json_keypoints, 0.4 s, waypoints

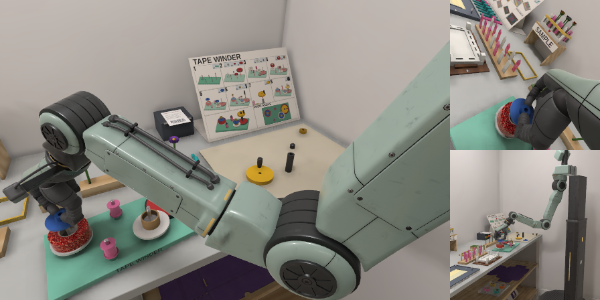R 408 507 92, 0 0 -100, 66 76 0, 6, tips 23 38 129, 24 74 131, 8 53 81, -13 50 72. Base. Camera -12 271 483, 82 -18 -54, -21 -98 0
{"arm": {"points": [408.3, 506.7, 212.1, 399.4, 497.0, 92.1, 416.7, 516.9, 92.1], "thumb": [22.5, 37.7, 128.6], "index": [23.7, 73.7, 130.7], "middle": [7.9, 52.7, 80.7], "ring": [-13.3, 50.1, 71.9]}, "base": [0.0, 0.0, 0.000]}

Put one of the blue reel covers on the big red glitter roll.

{"arm": {"points": [408.7, 506.7, 203.3, 402.0, 499.4, 83.3, 415.1, 514.5, 83.3], "thumb": [22.6, 40.8, 127.5], "index": [23.8, 70.7, 129.5], "middle": [8.0, 53.1, 80.1], "ring": [-13.4, 50.4, 71.3]}, "base": [0.2, 0.0, -0.001]}
